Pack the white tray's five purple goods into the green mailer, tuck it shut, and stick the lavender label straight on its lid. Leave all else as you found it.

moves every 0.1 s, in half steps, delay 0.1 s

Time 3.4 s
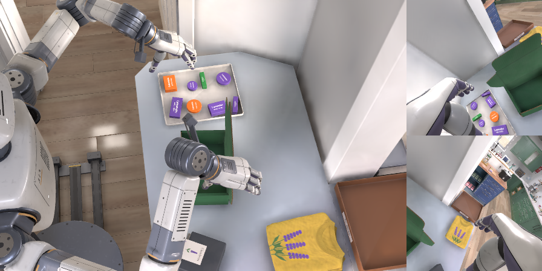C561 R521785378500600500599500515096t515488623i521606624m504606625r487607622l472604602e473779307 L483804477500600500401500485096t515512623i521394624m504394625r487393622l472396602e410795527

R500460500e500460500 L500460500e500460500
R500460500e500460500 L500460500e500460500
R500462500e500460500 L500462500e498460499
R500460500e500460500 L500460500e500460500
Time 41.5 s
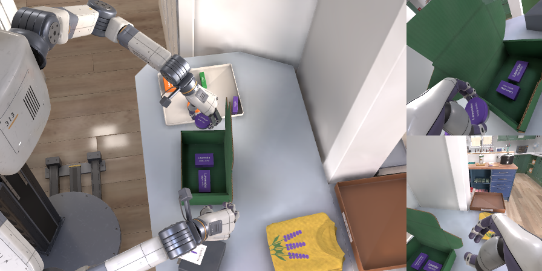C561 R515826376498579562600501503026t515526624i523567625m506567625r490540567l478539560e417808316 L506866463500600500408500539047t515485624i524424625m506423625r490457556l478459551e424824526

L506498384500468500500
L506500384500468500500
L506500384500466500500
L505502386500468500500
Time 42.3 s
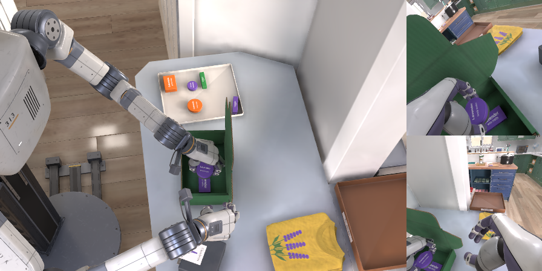C561 R515826376498579562600501503026t515526624i523567625m506567625r490540567l478539560e417808316 L508869420500600500400500500047t515485624i524424625m506423625r490457556l478459551e431840483

L500590496500498500500
L500580500
L500560500
L498534499500500500500t500492499i500504499m500504499
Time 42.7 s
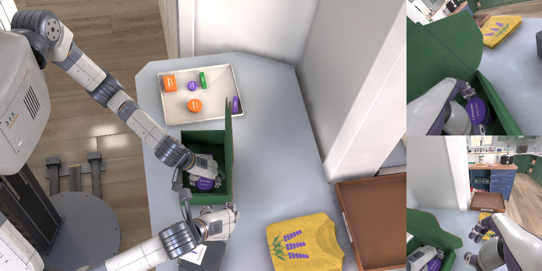C561 R515826376498579562600501503026t515526624i523567625m506567625r490540567l478539560e417808316 L508885419500600500400500498047t515485624i524424625m506423625r490457556l478459551e428841481

Lt500499500i500501500m500501500
Lt500502500i500498500m500498500
Lt500504500i500496500m500496500
L502500501t500506500i500492500m500493500r500501502l500501501
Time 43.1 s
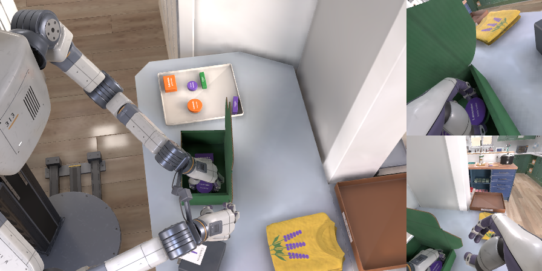C561 R515826376498579562600501503026t515526624i523567625m506567625r490540567l478539560e417808316 L508888419500600500400500498050t515488624i524422625m506421625r490457556l478459551e427841481

Lt500505500m500494500r500503503l501503503
Lt500502500r500501505l500502505
Lr500501503
Lt500499500r500500502l500500503
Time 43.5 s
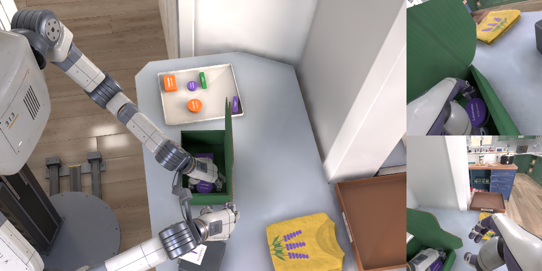C561 R515826376498579562600501503026t515526624i523567625m506567625r490540567l478539560e417808316 L508888419500600500400500498062t515492624i524415625m506415625r490459560l478461555e427841481

Lr500500502
Lr500500502l501500502
Lr500500502
Lr500500502l501500502
Lr500500502
Lr500500502l500500502
L500494500
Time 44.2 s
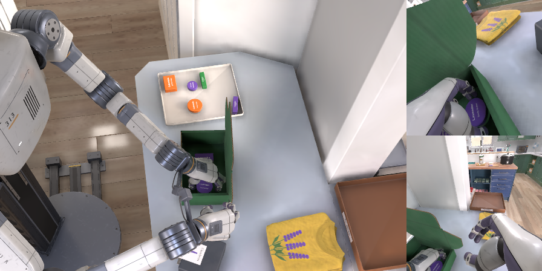C561 R515826376498579562600501503026t515526624i523567625m506567625r490540567l478539560e417808316 L508888419500600500400500498061t515491624i524415625m506415625r490459565l479461559e428841481

L500468500r500501501
L499434502r500501501
L500408504500498500500e519490507
L498400510500496500500t500495500i500505500m500505500e523488507
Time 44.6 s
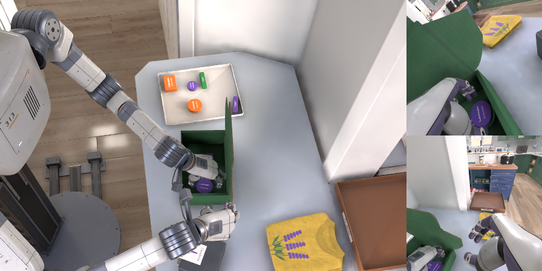C561 R515826376498579562600501503026t515526624i523567625m506567625r490540567l478539560e417808316 L508877419500600500400500497061t515491624i524415625m506415625r490460566l479461560e429841481

L497422535500486500500i500503500m500502500l500500499
L493454566500474500500i500504500m500504500l501500500
L489484592499464502500t500496500i500502500l500500499
L489494601500460500500t500501500i500501500m500501500l501500500
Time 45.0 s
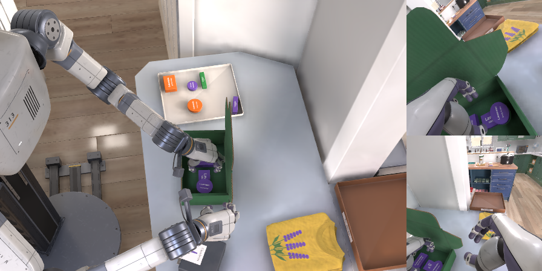C561 R515826376498579562600501503026t515526624i523567625m506567625r490540567l478539560e417808316 L507866430500600499402500483052t515486624i524419625m506419625r490460566l479461560e428840486

L488500605502458501500t500495500i500503500m500503500r500500499l500500499
L488500605502458501500t500501500i500501500m500501500r500499500l500500501
L488500605502458501500i499500500e474500539
L490500606500458500500i500499500m500499500r500500501
